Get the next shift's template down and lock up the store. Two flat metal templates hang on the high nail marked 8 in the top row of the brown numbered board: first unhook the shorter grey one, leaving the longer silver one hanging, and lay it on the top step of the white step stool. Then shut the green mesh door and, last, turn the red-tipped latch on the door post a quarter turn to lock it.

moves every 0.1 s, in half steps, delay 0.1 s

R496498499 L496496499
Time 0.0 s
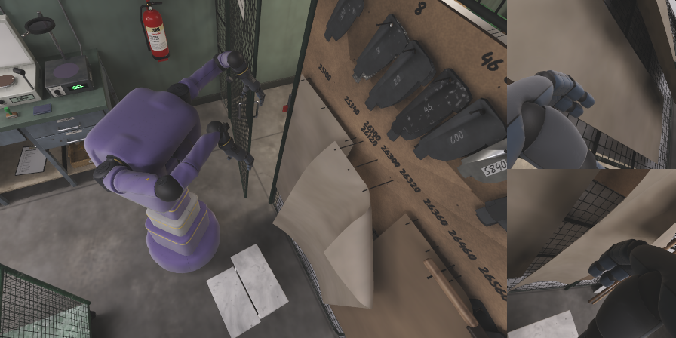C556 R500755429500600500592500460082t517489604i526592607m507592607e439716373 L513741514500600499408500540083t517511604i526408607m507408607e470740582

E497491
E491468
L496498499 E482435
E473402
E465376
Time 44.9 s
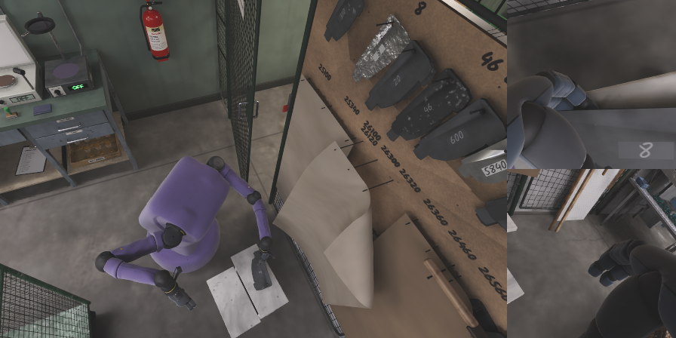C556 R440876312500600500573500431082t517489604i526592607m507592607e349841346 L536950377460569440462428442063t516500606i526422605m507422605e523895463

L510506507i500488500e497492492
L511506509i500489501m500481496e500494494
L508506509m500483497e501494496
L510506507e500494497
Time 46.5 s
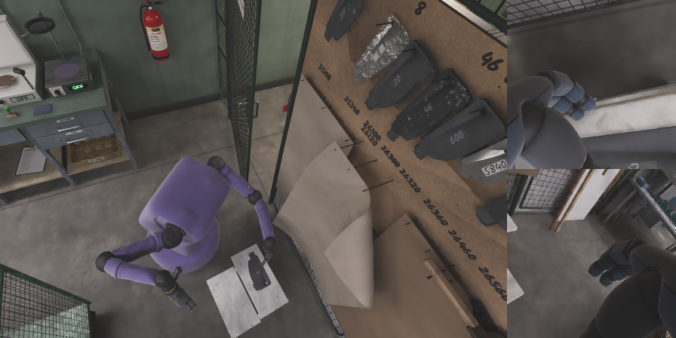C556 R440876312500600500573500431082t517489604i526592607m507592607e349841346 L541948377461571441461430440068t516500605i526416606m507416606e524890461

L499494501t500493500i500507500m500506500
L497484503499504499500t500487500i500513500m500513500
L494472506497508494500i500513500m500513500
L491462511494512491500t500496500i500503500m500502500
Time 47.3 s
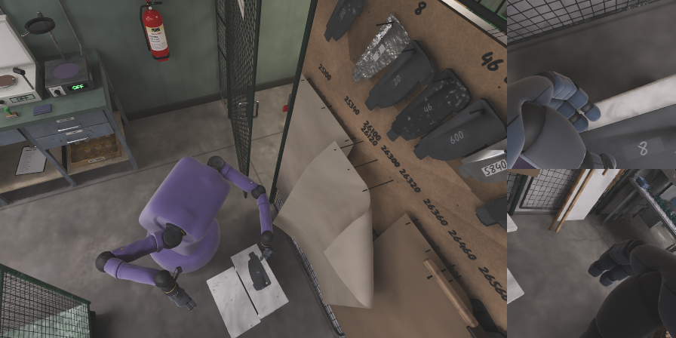C556 R440876312500600500573500431082t517489604i526592607m507592607e349841346 L537937382458571443444430455034t517483605i526433606m507433606e531888473

L456468544489528486500e524492561
L450474549489528486500e520498562
L449478554487528487500e515500564
L445482558487528487500
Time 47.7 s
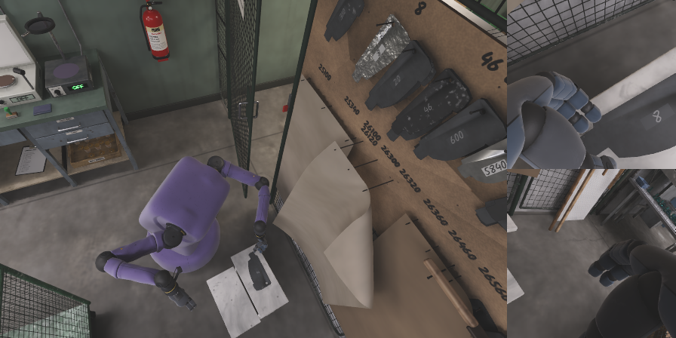C556 R440876312500600500573500431082t517489604i526592607m507592607e349841346 L526931394453570446428435477039t517487605i526433606m507433606e536887487

L440484562489528486500
L438488562490526487500
L440490559492524489500
L452494548492520491500
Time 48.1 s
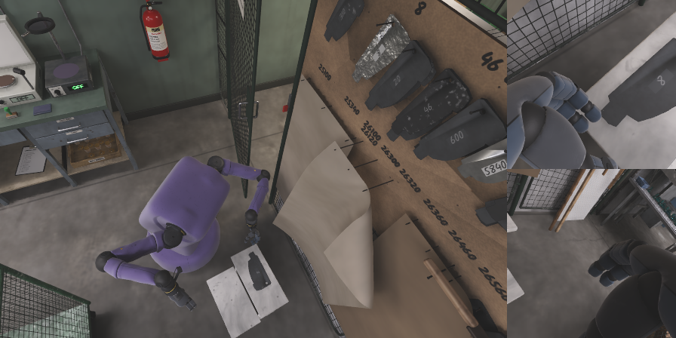C556 R440876312500600500573500431082t517489604i526592607m507592607e349841346 L515929405451571449420440493039t517487605i526433606m507433606e537888500

L466496537493516493500e500500534
L482496521
L493496507
hold
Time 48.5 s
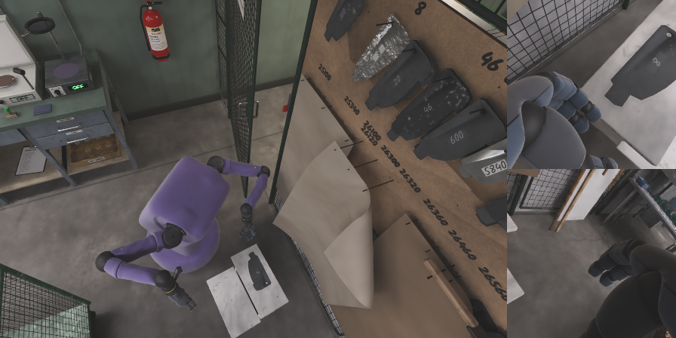C556 R440876312500600500573500431082t517489604i526592607m507592607e349841346 L510929410450571451418443501039t517487605i526433606m507433606e537887504

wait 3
L499496501
R497488503e503492494 L499488501e493506501
R497478503e500482492 L499478501e486508503
R496470504499500499500e500472489 L499470501e480500506
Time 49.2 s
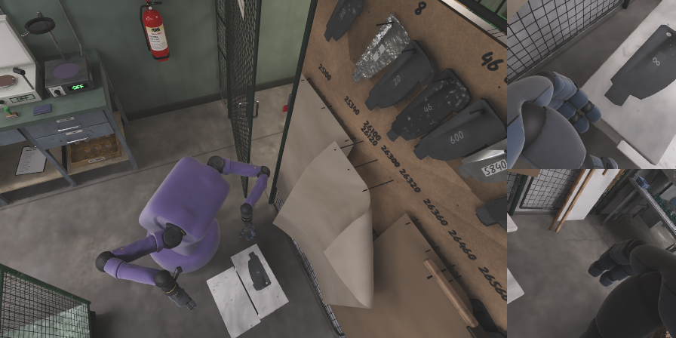C556 R440874312500600500573500432082t517489604i526592607m507592607e349839346 L510926410450571451418443501039t517487605i526433606m507433606e536888505

R497464503e499464484 L499464501499500499500e477488506
R497456503e500458483 L499458504e476478507
R497450503e501456482 L499450504e476474504
R497446503e501456482 L499446501e476472501
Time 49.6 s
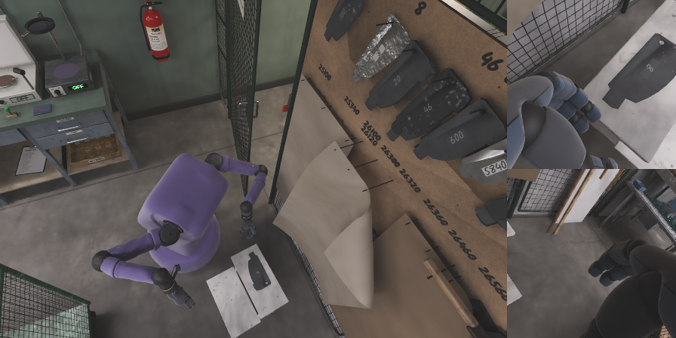C556 R439866312501600500573499431082t517489604i526592607m507592607e348831344 L510919410450571450418443501039t517487605i526433606m507433606e531884506

R499448501e501458482 L499450501e476470501
R499454501e501458482 L499454501e477468503
R499454501e503458483 L499454501e479464501
R497456503e501460484 L499456501500500497500e480464503
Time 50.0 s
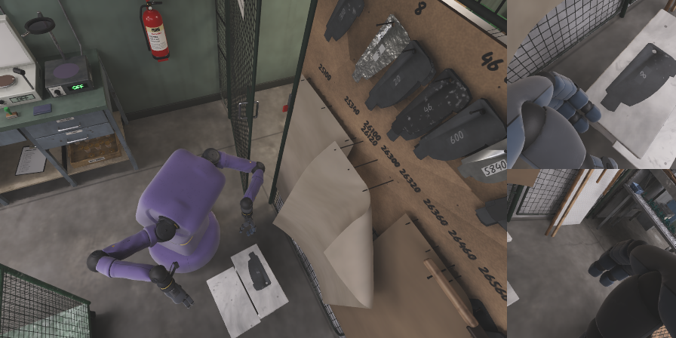C556 R439856312501600500573499431082t517489604i526592607m507592607e347822341 L510908410450571450418443501039t517487605i526433606m507433606e527876507

R500456503e501462484 L500456503e480466503
R499458501e501464484 L500458503500500500500e480466503
R499458501e501464484 L499460501e480466503
R497458503e500464486 L499460501e479464501
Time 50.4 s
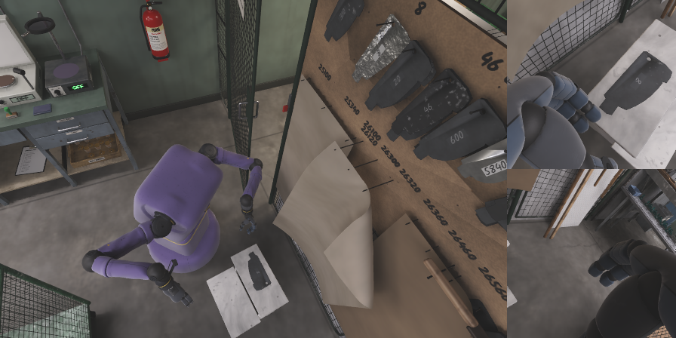C556 R439847312501600500573499432082t517489604i526592607m507592607e347814339 L510900410450571450417444501039t517487605i526433606m507433606e522869507

R499456504e503462486 L500456503e479464501
R500456503e503462486 L500456503e480464503
R500456503e503464486 L499458501e482464501
R499458501e503468486 L499460501e482464501
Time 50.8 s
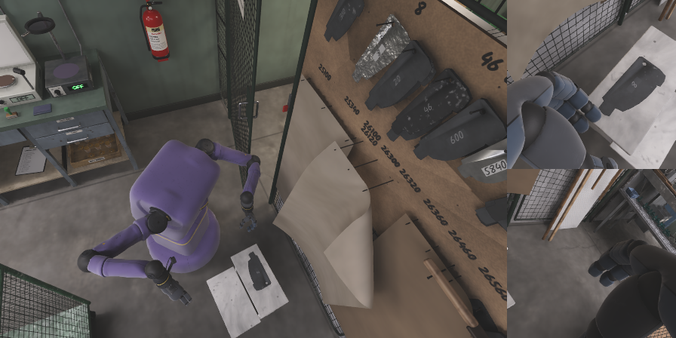C556 R439839312501600500573499432082t517489604i526592607m507592607e347806337 L510891410450571450418443501039t517487605i526433606m507433606e518861508

R499454501e503466486 L499456501e480462500
R500452503e504464487 L499452501e480462500
R500456503e504466487 L500454503e482462499
R499460501e503470489 L500462503e483464500
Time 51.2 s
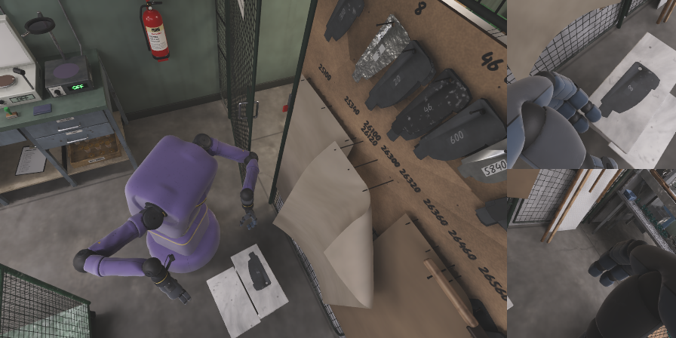C556 R439829312501600500573499432082t517489604i526592607m507592607e347798335 L510882410450571450417444501039t517487605i526433606m507433606e514852508

R499460501e503470489 L500462503e483466500
R499458504e504470490 L500460503e482466499
R499456504e506470489 L500456503e483464497
R500458503e506470489 L499458501e483464497
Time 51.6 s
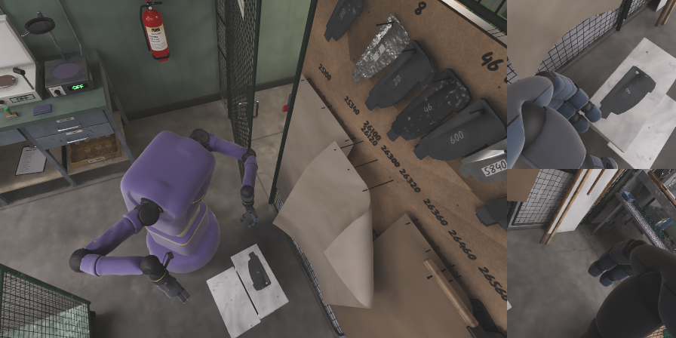C556 R439821312501600500573499432082t517489604i526592607m507592607e347791333 L510874410450571450417444501039t517487605i526433606m507433606e511845508

R499460501e506472489 L499460501e483466497
R499460501e506472489 L499458501e483466497
R500458503e507472490 L500460503e483466497
R500458503e507472490 L500460503e482466496
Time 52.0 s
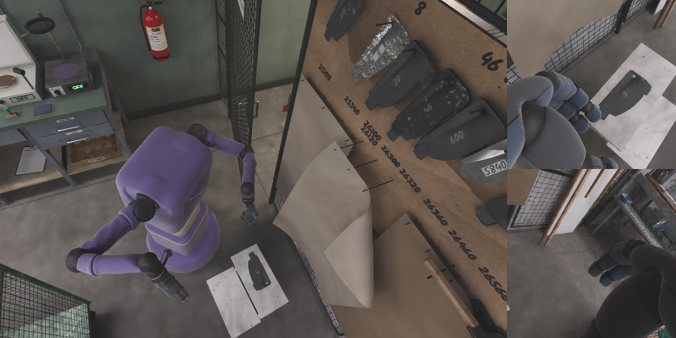C556 R439812312500600500573499432082t517489604i526592607m507592607e348784331 L510864410450571451418443501039t517487605i526433606m507433606e507837508

R499458501e507470490 L500458503e480468494
R499460501e506468492 L499458501500500500500e480468494
R500466503e504470493 L499468501e480470494
R500474503e506476494 L500476503e483480494
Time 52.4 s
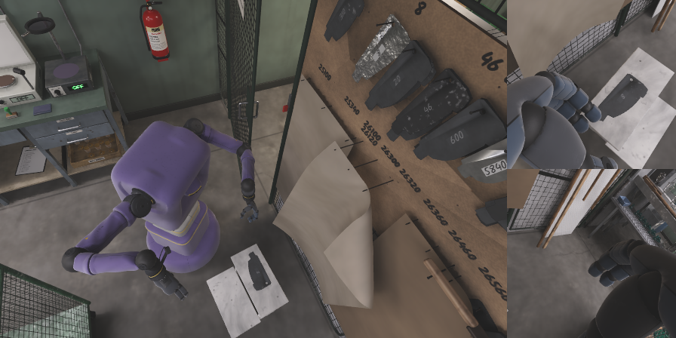C556 R439805312500600499573499432082t517489604i526592607m507592607e348777330 L510857410450571451418443501039t517487605i526433606m507433606e503830507

R499482501e504484496 L500484503e486494494
R500490503503500500500e506494497 Le490504493
hold
R499496504500500500500
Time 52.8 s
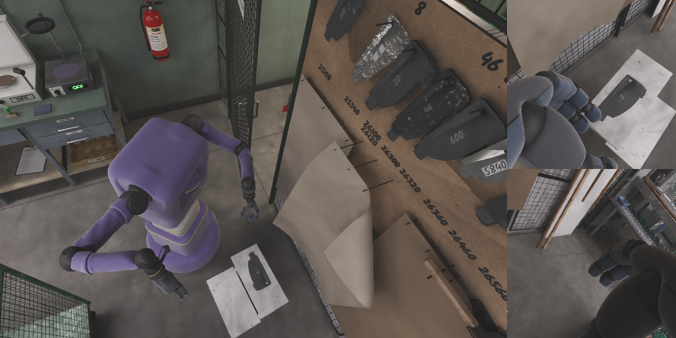C556 R440802311500600501573500432082t517489604i526592607m507592607e348775330 L510855410450571451418443501039t517487605i526433606m507433606e501830506

R496496504
hold
hold
R497492503 L499492501
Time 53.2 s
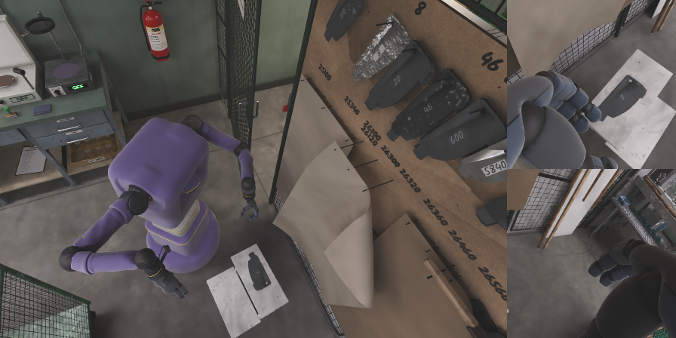C556 R440802312500600500573500432082t517489604i526592607m507592607e348774330 L510855410450571451418443501039t517487605i526433606m507433606e501830506

R497486503e501490499 L499484501e492496494
R497476503e501480499 L497476503e486492491
R496466504e501474499 L497468503e484482493
R496462504e503470497 L499462504e484472493
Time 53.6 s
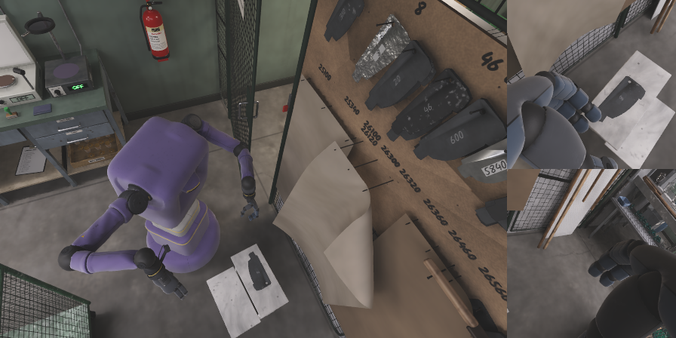C556 R440798312500600500573500432082t517489604i526592607m507592607e348770330 L510851410450571451418443501039t517487605i526433606m507433606e499828505

R497454503e503462497 L500454503e484464493
R497448503e501458499 L499448501e486460491
R497444503499500499500e503454500 L499444501e489458491
R497450503e501452501 L499450504e489460494
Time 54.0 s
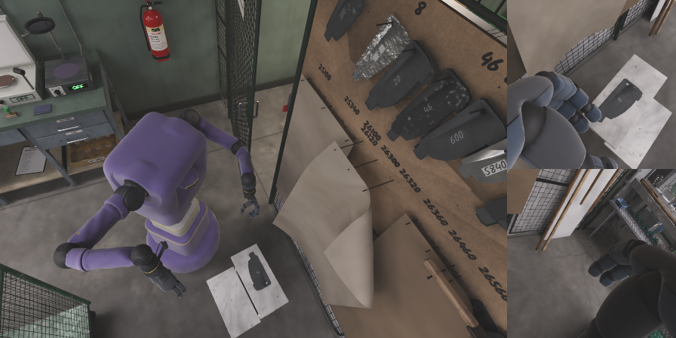C556 R440788312500600500573500432082t517489604i526592607m507592607e348761330 L510840410450571451418443501039t517487605i526433606m507433606e496820504

R497456503e500452503 L499456504e487462496
R497458503e500450503 L499458501e489460494
R497456503e500448503 L499456501e489458494
R497454503e500446503 L500454503e490458496
